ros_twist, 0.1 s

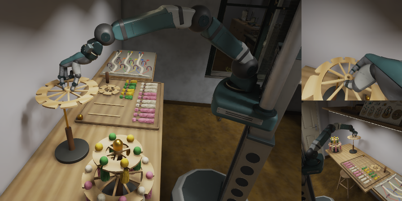R 625 529 300, -9 41 -91, 98 20 -1, 10, tips 16 29 124, 15 64 125, 7 45 62. Base. Camera 67 991 658, 36 -78 -51, -89 -45 6

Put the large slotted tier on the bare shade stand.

twist: {linear: {x: -0.004, y: 0.077, z: -0.071}, angular: {x: -0.03, y: 0.03, z: 0.04}}
gripper: {position: 0.000}
thumb: {thumb_x: 0.000, thumb_y: 0.000, thumb_z: 0.000}
index: {index_x: 0.000, index_y: 0.000, index_z: 0.000}
middle: {middle_x: 0.000, middle_y: 0.000, middle_z: 0.000}
cmd_vel: {linear: {x: 0.000, y: 0.000}, angular: {z: 0.00}}
